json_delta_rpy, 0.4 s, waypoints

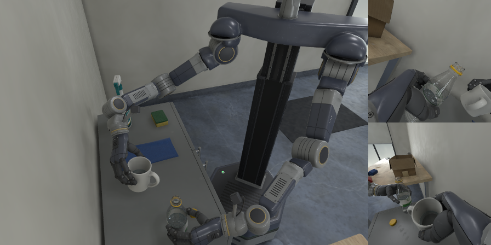R 613 -284 160, -4 62 -78, 99 15 7, 71, tips 16 7 125, 20 95 126, 3 92 125, -13 90 122, -27 92 108. L 682 -103 103, -13 -95 -29, -99 14 0, 56, tips 14 -9 124, 21 -80 125, 4 -80 125, -13 -80 121, -27 -78 109. Camera 1010 103 811, -68 -37 -64, -47 88 -1

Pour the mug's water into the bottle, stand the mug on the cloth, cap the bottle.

{"right": {"position": {"x": 71.3, "y": 47.7, "z": 34.3}, "rotation": {"roll": -1.8, "pitch": -4.3, "yaw": -13.9}, "grip": 0.59, "thumb": {"thumb_x": 2.9, "thumb_y": 36.1, "thumb_z": -6.8}, "index": {"index_x": -0.1, "index_y": -9.6, "index_z": 1.3}, "middle": {"middle_x": 1.2, "middle_y": -13.5, "middle_z": -1.0}, "ring": {"ring_x": 0.2, "ring_y": -2.9, "ring_z": 0.0}, "little": {"little_x": 0.0, "little_y": 0.3, "little_z": 0.6}}, "left": {"position": {"x": -0.1, "y": 0.2, "z": 0.2}, "grip": 0.43, "thumb": {"thumb_x": -0.7, "thumb_y": -11.2, "thumb_z": -0.8}, "index": {"index_x": 0.0, "index_y": 2.2, "index_z": 0.2}, "middle": {"middle_x": 0.5, "middle_y": 5.8, "middle_z": -1.1}, "ring": {"ring_x": 0.2, "ring_y": 2.0, "ring_z": -0.3}, "little": {"little_x": 0.1, "little_y": 0.2, "little_z": 0.0}}}
